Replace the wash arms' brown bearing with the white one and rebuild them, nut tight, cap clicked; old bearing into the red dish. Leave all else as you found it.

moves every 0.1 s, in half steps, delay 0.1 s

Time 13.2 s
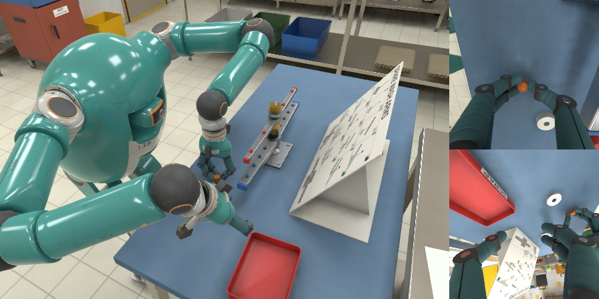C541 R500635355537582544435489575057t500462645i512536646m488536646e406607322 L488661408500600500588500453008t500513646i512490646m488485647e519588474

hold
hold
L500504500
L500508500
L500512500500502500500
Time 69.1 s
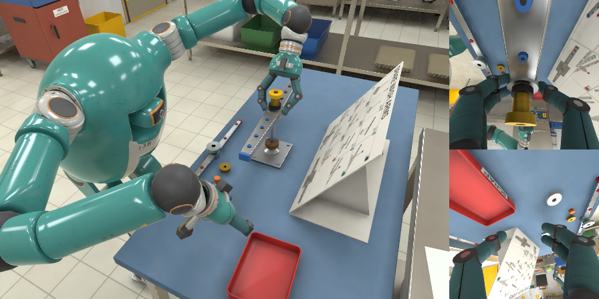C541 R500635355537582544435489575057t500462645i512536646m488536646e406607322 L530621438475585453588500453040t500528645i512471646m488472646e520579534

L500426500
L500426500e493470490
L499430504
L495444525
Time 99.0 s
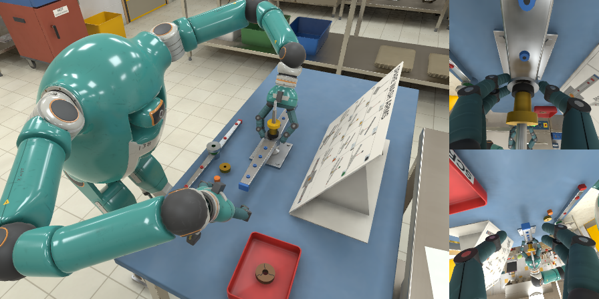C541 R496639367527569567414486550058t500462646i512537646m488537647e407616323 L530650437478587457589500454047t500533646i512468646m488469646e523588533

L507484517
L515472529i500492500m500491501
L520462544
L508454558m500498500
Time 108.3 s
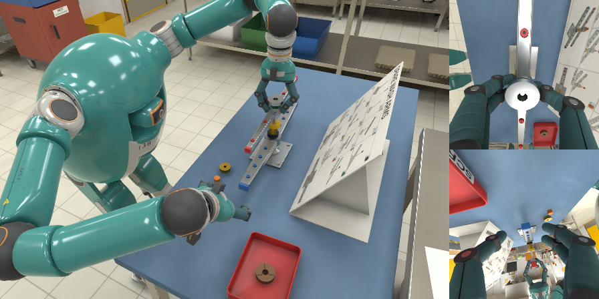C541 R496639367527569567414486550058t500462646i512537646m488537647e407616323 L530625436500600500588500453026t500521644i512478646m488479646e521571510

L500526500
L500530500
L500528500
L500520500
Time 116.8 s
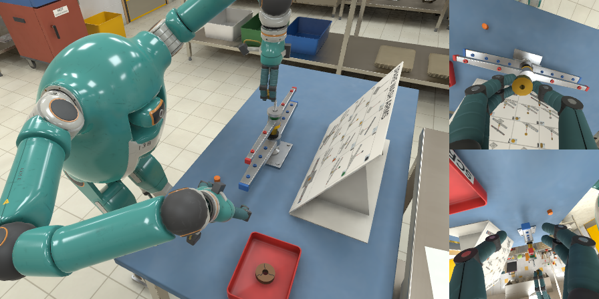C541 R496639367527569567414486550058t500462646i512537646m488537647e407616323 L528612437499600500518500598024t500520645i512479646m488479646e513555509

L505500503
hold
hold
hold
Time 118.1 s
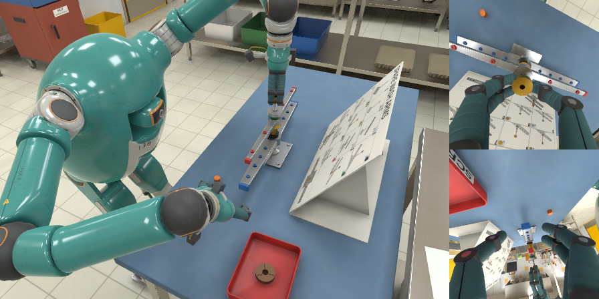C541 R496639367527569567414486550058t500462646i512537646m488537647e407616323 L529617437500600500516500599024t500520645i512479646m488479646e514557510

L500510500
L500510500
L500512500
L500512500
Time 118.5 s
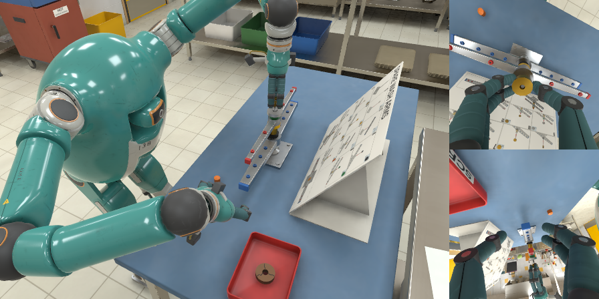C541 R496639367527569567414486550058t500462646i512537646m488537647e407616323 L529620437500600500516500599024t500520645i512479646m488479646e514558510

L500510500
L500510500
hold
hold
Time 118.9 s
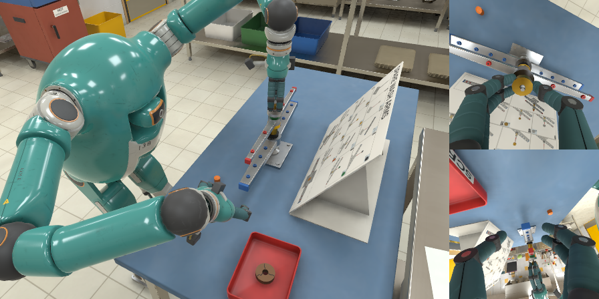C541 R496639367527569567414486550058t500462646i512537646m488537647e407616323 L529622437500600500516500599024t500520645i512480646m488479646e515558510

hold
L499500498500526500500
L501500496502556499500
L501500496502586499500e507512496
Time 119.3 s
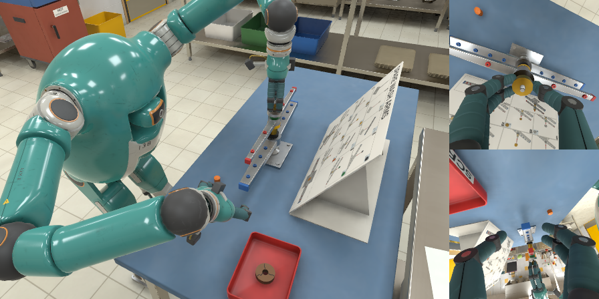C541 R496639367527569567414486550058t500462646i512537646m488537647e407616323 L530622437500600500535500594024t500520645i512480645m488479646e516559510

L501500496503606501500t500482493m500515495
L501500496503614501500
L501500496500616500500
L499500498500616500500e508514499
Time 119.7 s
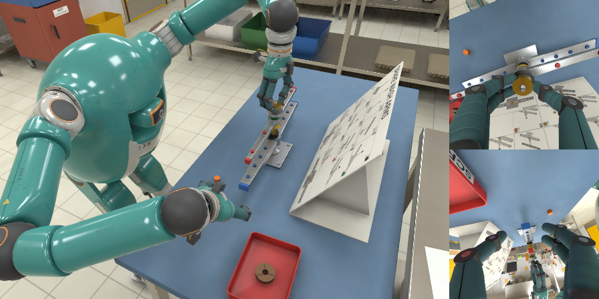C541 R496639367527569567414486550058t500462646i512537646m488537647e407616323 L530622437500600501587500549024t500521645i512480645m488479646e518564510

L499500498502616499500
L499500496502616499500
L499500498500616500500
L499500498500616500500e506514500
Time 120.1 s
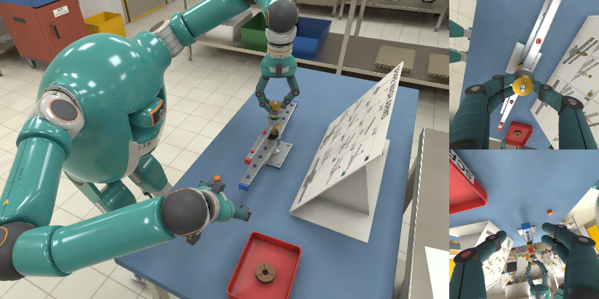C541 R496639367527569567414486550058t500462646i512537646m488537647e407616323 L530622437500600500590500456024t500520645i512480645m488479646e520567510

L499500498502614499500
L499500498502614499500
L500500500500614500500
L500500500500616500500
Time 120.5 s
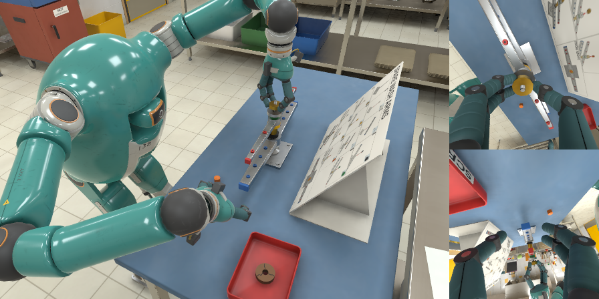C541 R496639367527569567414486550058t500462646i512537646m488537647e407616323 L530622436500600500537500407024t500520645i512480645m488479646e522571510

L500500500502616499500e506514498
L500500500502614499500
L500500500500614500500
L500502500500614500500e504510501
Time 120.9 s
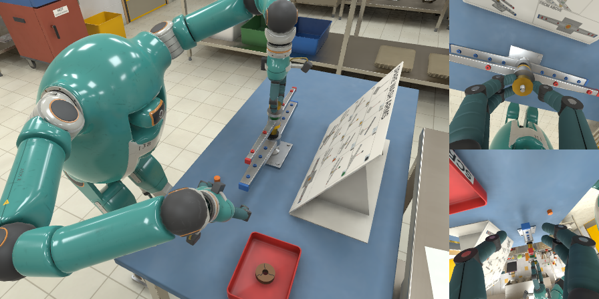C541 R496639367527569567414486550058t500462646i512537646m488537647e407616323 L529622436500600500454500411024t500520645i512480645m488479646e523575510

L501500502502616499500
L501500502502616499500
L503502501500614500500
L502502499500614500500
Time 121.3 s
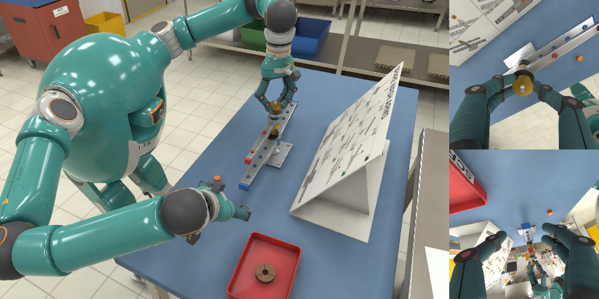C541 R496639367527569567414486550058t500462646i512537646m488537647e407616323 L529622437500600500403500477024t500520645i512480645m488479646e524578509

L502500499502616499500e503508495
L502500499502616499500
L502502499500614500500
L504502499500614500500
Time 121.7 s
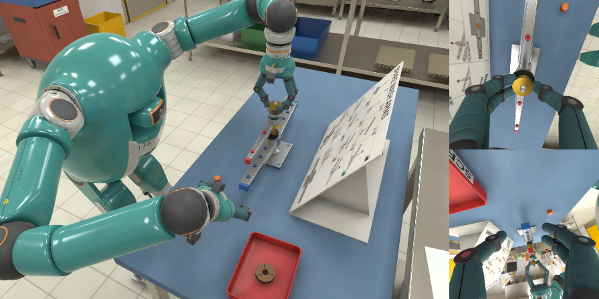C541 R496639367527569567414486550058t500462646i512537646m488537647e407616323 L529622437500600500418500558024t500520645i512480645m488479646e525580509

L504500499500608500500
L501500497500568500500
L501502497500524500500
hold
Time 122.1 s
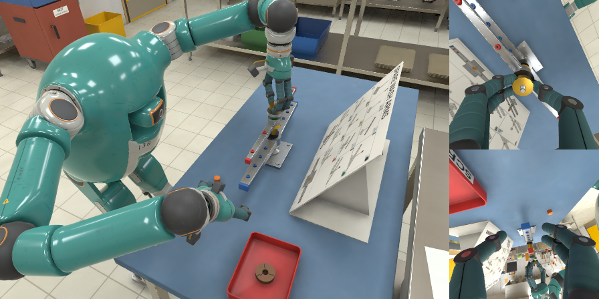C541 R496639367527569567414486550058t500462646i512537646m488537647e407616323 L530622438500600500467500595024t500520645i512480645m488479646e526583509

L501500497500500500500
hold
L500500500
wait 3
L501500497t500485494i500510497m500513495
L501502497500498500500t500494498i500504499m500505498
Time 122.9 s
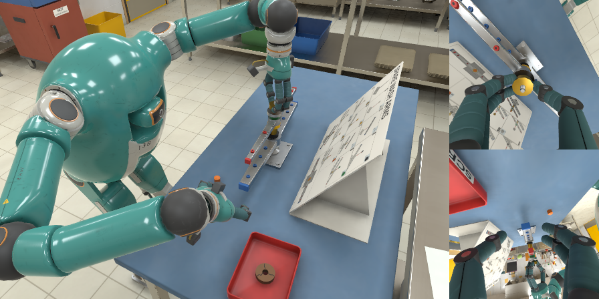C541 R496639367527569567414486550058t500462646i512537646m488537647e407616323 L530622437500600500467500594024t500521645i512480645m488479646e526583509

L501502497500492500500t500501500i500499500m500499500
L501502497500480500500t500501500i500498500m500498500
L499502498500442500500t500502500i500497500m500497500
L499500498500404500500t500502500i500496500m500497500
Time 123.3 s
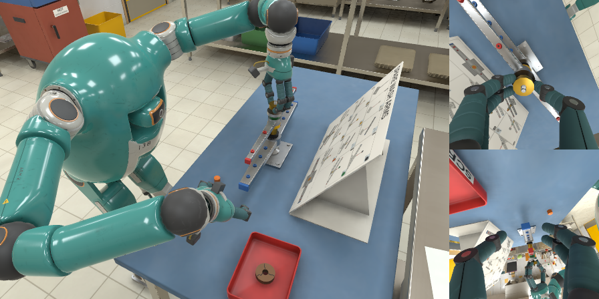C541 R496639367527569567414486550058t500462646i512537646m488537647e407616323 L530622437500600500448500586029t500523645i512478645m488477646e526582508

L499498498498386501500i500497500m500498500
L499500498498380501500i500499500e494480506
L500500500500380500500
L500500500500382500500t500501499
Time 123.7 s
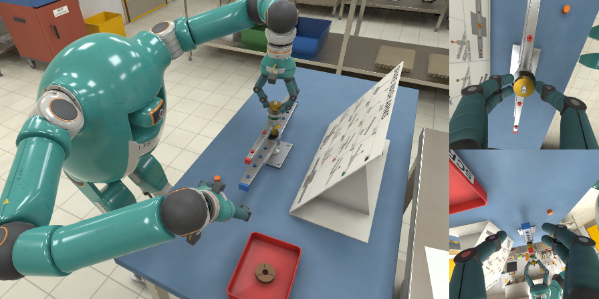C541 R496639367527569567414486550058t500462646i512537646m488537647e407616323 L529622437499600500401499516032t500525645i512476645m488475646e525579509

L500500500500380500500t500502500i500499501m500499501
L499500498499380498500
L499500498497380499500i500498501m500499501
L500500500498382501500m500499500e493480504
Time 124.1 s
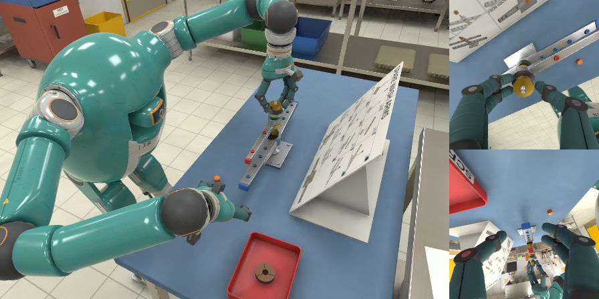C541 R496639367527569567414486550058t500462646i512537646m488537647e407616323 L529622436500600500433500426035t500527645i512474646m488474647e524577509

L503500501498382501500
L502498499500380500500t500501500
L502500499500380500500
L501500497498380501500
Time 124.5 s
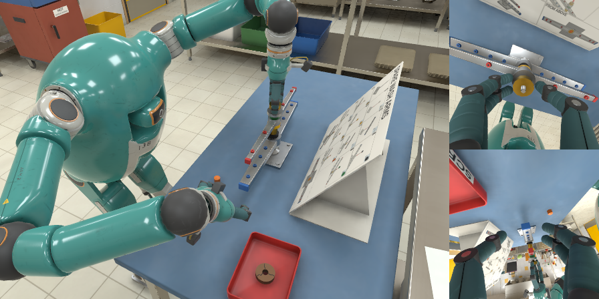C541 R496639367527569567414486550058t500462646i512537646m488537647e407616323 L530622436500600500516500401037t500528645i512474647m488474646e523573510

L502500499498380501500e492482502
L501500502500382500500
L501498502500382500500
L500500500500382500500e491480499
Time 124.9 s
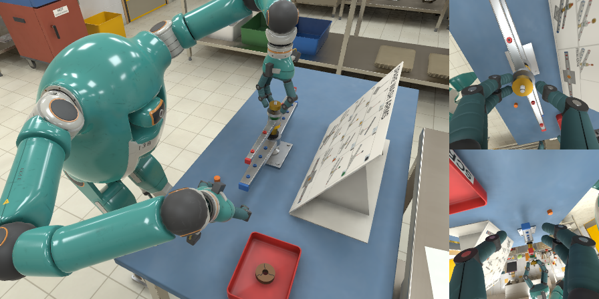C541 R496639367527569567414486550058t500462646i512537646m488537647e407616323 L530622437500600500586500449037t500528645i512474647m488474646e521570510

L500500500500380500500
L500500500499380498500
L499500503497380499500
L499500503498382501500e489478504
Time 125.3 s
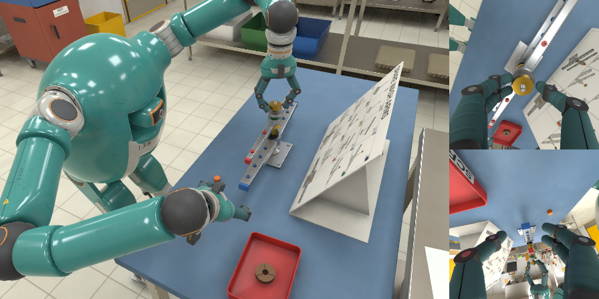C541 R496639367527569567414486550058t500462646i512537646m488537647e407616323 L530622437501600500597499525037t500528645i512474647m488474646e519566510

L499500503498380501500
L500498500498380501500
L500500500498380501500
L500500500500390500500
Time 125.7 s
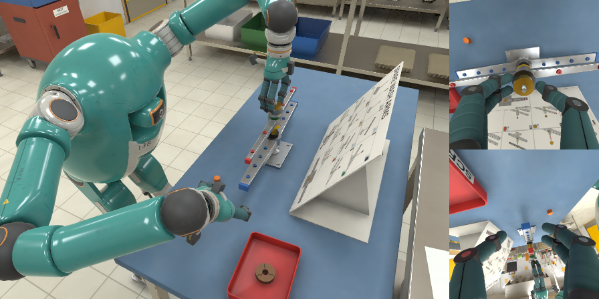C541 R496639367527569567414486550058t500462646i512537646m488537647e407616323 L530622437500600500542500591037t500528645i512474647m488474646e517562510

L498500501500430500500
hold
L500500500500496500500
L500500500
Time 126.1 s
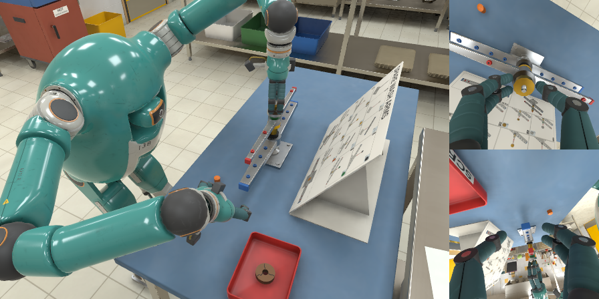C541 R496639367527569567414486550058t500462646i512537646m488537647e407616323 L529622437500600500512500599037t500528645i512474647m488474646e516560510

Lt500496500i500504500m500504500
L500500500500504500500i500505500m500505500
L500500500500506500500t500496500i500505500
L500500500500510500500t500496500i500505500m500505500
L500500500500520500500t500495499i500504499m500504499
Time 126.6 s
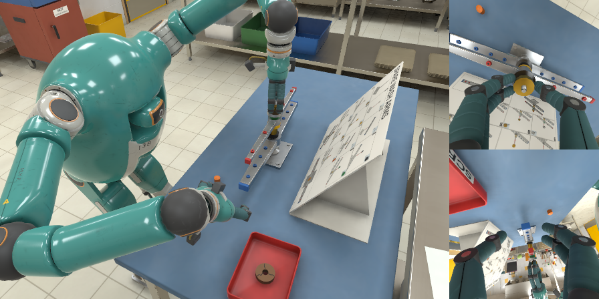C541 R496639367527569567414486550058t500462646i512537646m488537647e407616323 L529622437500600500518500598027t500523645i512479647m488479646e516560510

L500500500500558500500t500484494i500512496m500511496e503504501
L502500499500596500500t500477490i500517493m500517494
L502500499502614499500t500480492i500515495m500514495
L501500497502618499500t500480492i500515495m500515495
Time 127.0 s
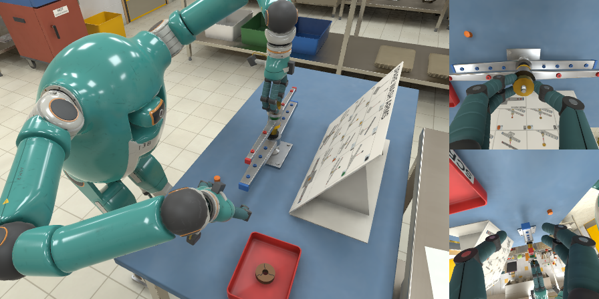C541 R496639367527569567414486550058t500462646i512537646m488537647e407616323 L530622437500600500577500564023t500521645i512481646m488481646e518563510

L501500497502620499500t500480492i500516495m500516495
L501498497500620500500t500481492i500515495m500515495e508514498
L501500497500620500500t500482493i500514495m500514495
L501500497502618499500
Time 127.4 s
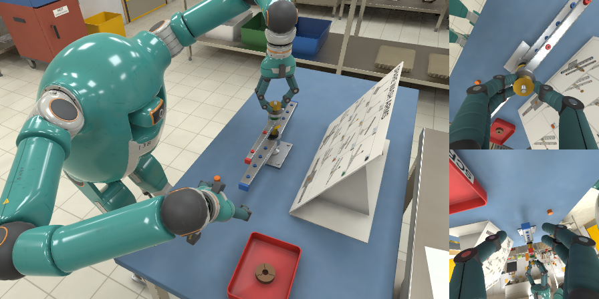C541 R496639367527569567414486550058t500462646i512537646m488537647e407616323 L530622437500600500598500480023t500521645i512481646m488481646e520567510

L501500497502618499500t500483494i500513496m500513496
L501500497502620499500t500484494
L501500497500620500500e506512498
L499500498500618500500i500513496m500512496
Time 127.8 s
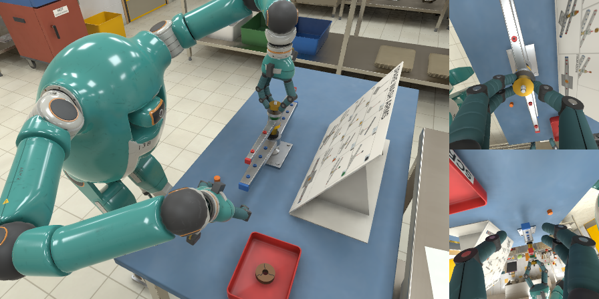C541 R496639367527569567414486550058t500462646i512537646m488537647e407616323 L530622437500600500547500412023t500521645i512480646m488480646e522571510

L499500498500618500500t500486495i500512496
L499500498500620500500
L499500498500620500500t500487495m500511496
L499500498502620499500i500511496e504512499
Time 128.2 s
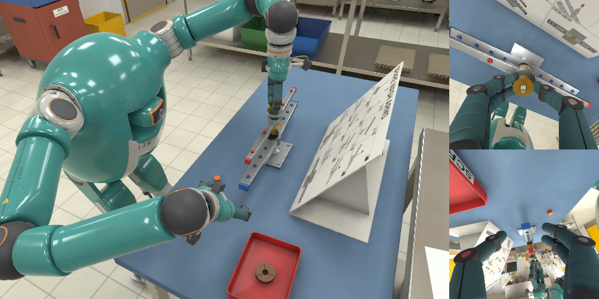C541 R496639367527569567414486550058t500462646i512537646m488537647e407616323 L530622437500600500472500404023t500521645i512480646m488480646e523575510

L499500498502620499500
L500500500500620500500
L500500500500618500500e504514501
L500500500500618500500
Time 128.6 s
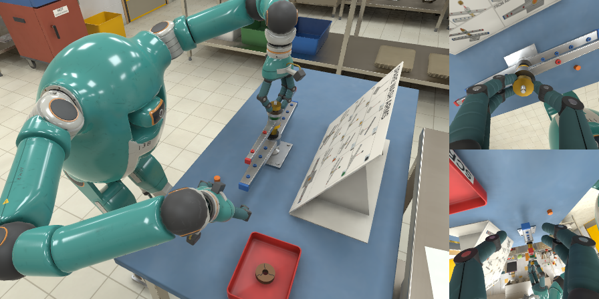C541 R496639367527569567414486550058t500462646i512537646m488537647e407616323 L529622437500600500404500471023t500521645i512481646m488480646e524578509

L500500500500618500500
L500500500500620500500t500485494i500512496m500512496e504512499
L500500500502620499500
L500500500502618499500
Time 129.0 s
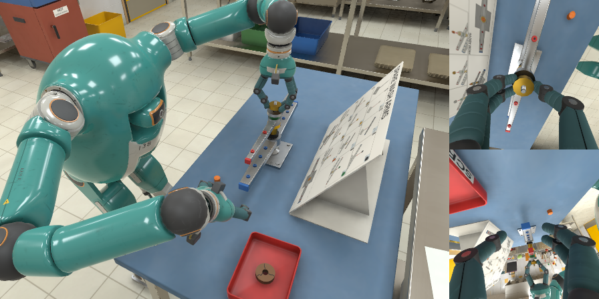C541 R496639367527569567414486550058t500462646i512537646m488537647e407616323 L529622437500600500411500547023t500521645i512481646m488480646e525581509

L502500499500618500500e505512496
L502500499500612500500
L500500500500572500500
hold
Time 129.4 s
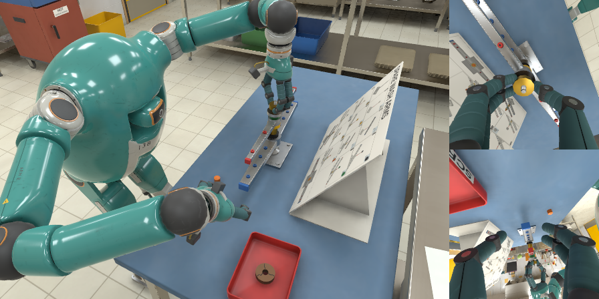C541 R496639367527569567414486550058t500462646i512537646m488537647e407616323 L530622437500600500466500594023t500521645i512481646m488481646e526584508

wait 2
Lt500492497i500506498m500506498
L500500500500498500500t500501500i500501500m500501500
L500500500500494500500t500501500i500498500m500499500
L500500500500482500500t500502500i500497500m500497500
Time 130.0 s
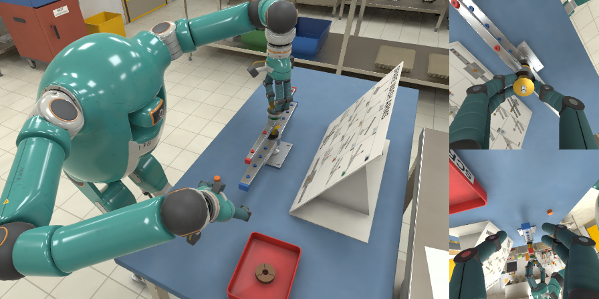C541 R496639367527569567414486550058t500462646i512537646m488537647e407616323 L530622437500600500465500594026t500523645i512480646m488480646e526584508

L500500500500442500500t500503500i500496500m500496500
L500500500500402500500e498486501
L499500498500384500500t500502500i500498500
L499500498498382501500i500498500m500498500
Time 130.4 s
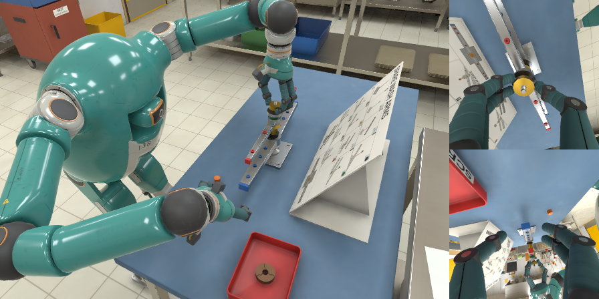C541 R496639367527569567414486550058t500462646i512537646m488537647e407615323 L530622437500600500424500565032t500526645i512477646m488476646e525581509

L500502500498380501500i500498500e495484504
L500498500500380500500t500501500i500498500m500498500
L499498498500382500500
L499500498498382501500
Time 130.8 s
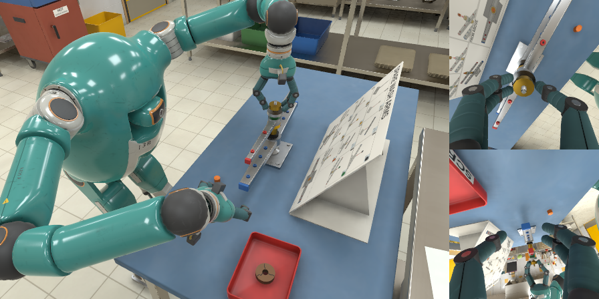C541 R496639367527569567414486550058t500462646i512537646m488537647e407615323 L529622437500600500402500483035t500527645i512474646m488474646e524578509

L502500499497380499500e494482506
L502500499500380500500
L500500500500380500500
L499500498498380501500
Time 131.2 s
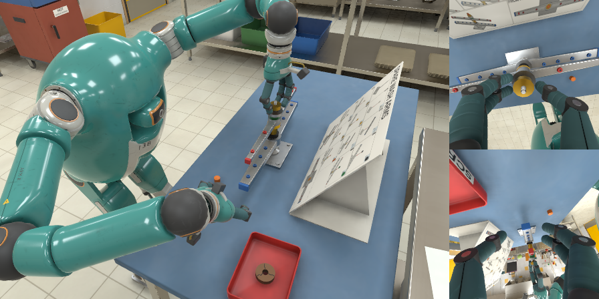C541 R496639367527569567414486550058t500462646i512537646m488537647e407616323 L530622437500600500451500413036t500527645i512474646m488474646e523575509

L502500499498382501500e492480502
L503500501500382500500
L502498499499380498500
L500500500500380500500
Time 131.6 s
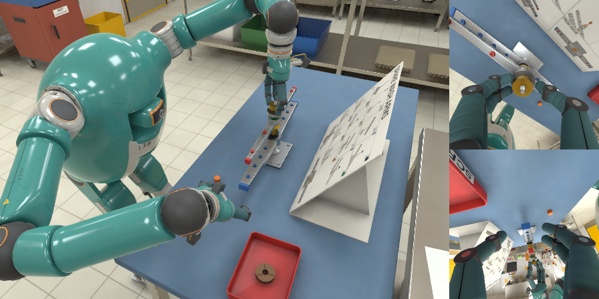C541 R496639367527569567414486550058t500462646i512537646m488537647e407616323 L530622437500600500537500407036t500527645i512474646m488474646e522571510

L501500502498380501500
L501500502498380501500e490478503
L500500500500382500500
L500498500500382500500
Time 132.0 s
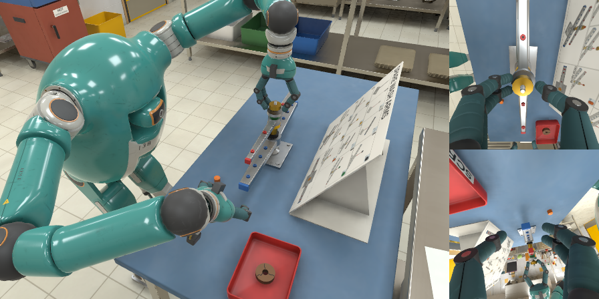C541 R496639367527569567414486550058t500462646i512537646m488537647e407616323 L530622437500600500598500481036t500527645i512474646m488474646e520567510

L500500500500380500500
L499500503497380499500
L499500503497382499500e490480501
L498500501498382501500
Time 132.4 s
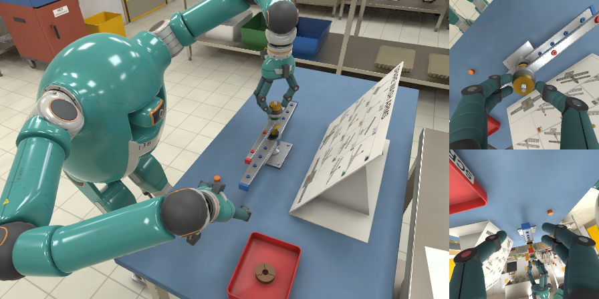C541 R496639367527569567414486550058t500462646i512537646m488537647e407616323 L530623437500600500584500555036t500527645i512474646m488474646e518564510

L498500501498380501500
L500500500500388500500e487478498
L500498500500430500500
L500500500500474500500
